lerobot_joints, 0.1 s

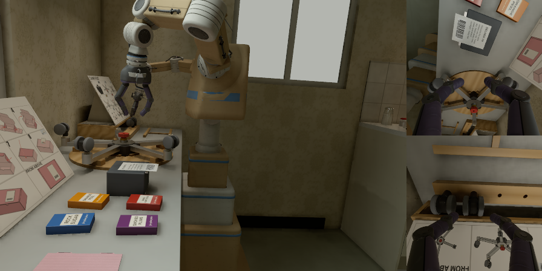R joints 106 62 -118 76 -62 6 15, 463 -522 897, 26 0 -97, -1 100 0, 57, tips 0 -37 146, 0 37 146. L joints 156 74 -136 126 -83 27 -20, 289 390 1021, 7 -20 -98, 94 34 0, 36, tips 0 26 146, 0 -26 146. Torso joints 491. Base. Camera 130 1277 1125, -8 -98 -19, -100 6 6
{"right_j1.pos": 105.9, "right_j2.pos": 61.8, "right_j3.pos": -117.9, "right_j4.pos": 76.0, "right_j5.pos": -62.4, "right_j6.pos": 6.4, "right_j7.pos": 15.3, "right_grip.pos": 45, "right_thumb_x.pos": 0.0, "right_thumb_y.pos": -36.9, "right_thumb_z.pos": 146.3, "right_index_x.pos": 0.0, "right_index_y.pos": 36.5, "right_index_z.pos": 146.5, "left_j1.pos": 156.1, "left_j2.pos": 73.9, "left_j3.pos": -135.8, "left_j4.pos": 126.2, "left_j5.pos": -83.2, "left_j6.pos": 27.2, "left_j7.pos": -20.4, "left_grip.pos": 28, "left_thumb_x.pos": 0.0, "left_thumb_y.pos": 26.1, "left_thumb_z.pos": 145.7, "left_index_x.pos": 0.0, "left_index_y.pos": -26.2, "left_index_z.pos": 146.4, "t1.pos": 491.4, "forward.pos": 0.0, "left.pos": 0.0, "turn_left.pos": 0.0}

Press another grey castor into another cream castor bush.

{"right_j1.pos": 102.2, "right_j2.pos": 61.7, "right_j3.pos": -117.9, "right_j4.pos": 75.4, "right_j5.pos": -58.9, "right_j6.pos": 5.7, "right_j7.pos": 15.3, "right_grip.pos": 45, "right_thumb_x.pos": 0.0, "right_thumb_y.pos": -36.9, "right_thumb_z.pos": 146.4, "right_index_x.pos": 0.0, "right_index_y.pos": 36.3, "right_index_z.pos": 146.4, "left_j1.pos": 156.1, "left_j2.pos": 73.8, "left_j3.pos": -135.8, "left_j4.pos": 126.2, "left_j5.pos": -83.2, "left_j6.pos": 27.2, "left_j7.pos": -20.4, "left_grip.pos": 28, "left_thumb_x.pos": 0.0, "left_thumb_y.pos": 26.7, "left_thumb_z.pos": 146.0, "left_index_x.pos": 0.0, "left_index_y.pos": -26.3, "left_index_z.pos": 146.4, "t1.pos": 491.4, "forward.pos": 0.0, "left.pos": -0.1, "turn_left.pos": 0.0}
